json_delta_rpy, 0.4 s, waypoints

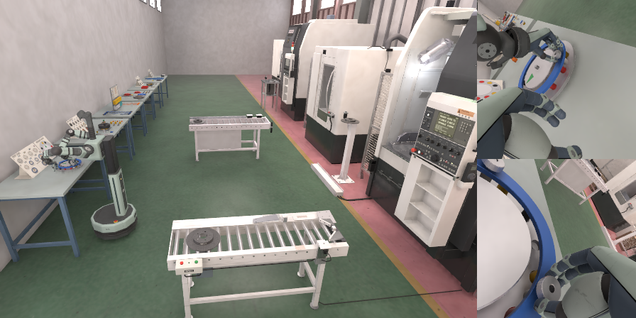R 362 -62 908, -1 -1 -100, -77 -63 1, 22, tips 13 22 104, 21 58 106, 4 57 106, -9 37 47. L 426 187 970, 0 0 -100, -1 100 0, 35, tips 12 -16 104, 20 -63 105, 5 -63 105, -8 -34 55. Base. Camera -1189 3054 2307, -12 -91 -41, -99 12 1

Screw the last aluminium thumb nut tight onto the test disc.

{"right": {"position": {"x": 0.6, "y": 0.2, "z": -0.5}, "rotation": {"roll": 0.1, "pitch": -0.3, "yaw": 4.9}, "grip": 0.30, "thumb": {"thumb_x": 0.0, "thumb_y": -1.0, "thumb_z": 0.0}, "index": {"index_x": -0.1, "index_y": 1.1, "index_z": 0.0}, "middle": {"middle_x": 0.0, "middle_y": 1.0, "middle_z": -0.1}, "ring": {"ring_x": 0.0, "ring_y": 0.1, "ring_z": 0.0}}, "left": {"position": {"x": 0.4, "y": -0.3, "z": -0.3}, "thumb": {"thumb_x": 0.1, "thumb_y": 0.9, "thumb_z": 0.0}, "index": {"index_x": 0.0, "index_y": 0.0, "index_z": -0.8}, "middle": {"middle_x": 0.0, "middle_y": 0.3, "middle_z": -0.8}, "ring": {"ring_x": 0.0, "ring_y": 0.0, "ring_z": 0.1}}, "base": {"forward": -0.1, "left": -0.2, "turn_left": 0.0}}
